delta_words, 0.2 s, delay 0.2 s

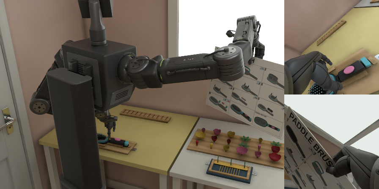R 457 431 1305, 0 100 0, 68 0 73, 0, tips 12 30 105, 16 42 105, 4 41 103, -11 38 102, -23 41 92. L -201 879 1503, -1 100 -7, -26 -7 -96, 38, tips 13 -3 105, 13 -72 105, 5 -37 63, -8 -34 56, -18 -33 50. Base. Camera 1758, -1 40 92, 100 4 0

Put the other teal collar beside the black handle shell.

R left 1 up 1 tipaway 0t500515494i500490496m500499499r501497499l500500500 L left 65 away 37 tipaway 1 ccw 20 tipleft 1 close 17t500485499i500513499m500500499r500500499l500500499 B500500500
